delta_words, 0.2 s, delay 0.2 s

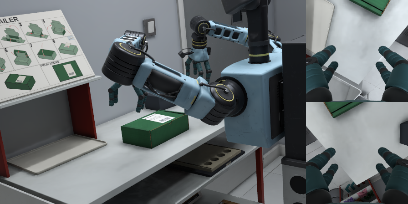R 148 359 1731, -10 97 23, -40 -25 88, 80, tips 19 -48 131, 19 48 131, -19 48 131, -19 -49 131. L -130 361 1411, -24 97 8, 93 25 -27, 81, tips 18 49 131, 19 -48 131, -19 -48 131, -19 49 132. Base. Camera 1412, -3 25 97, 99 11 0

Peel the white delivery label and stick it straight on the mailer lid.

R away 1 open 1t500500500i500500500m500501500r500500500 L left 3 up 1 near 4 tipnear 1 ccw 1 open 1t500500500i500500500m500500500r500500500 B500500500
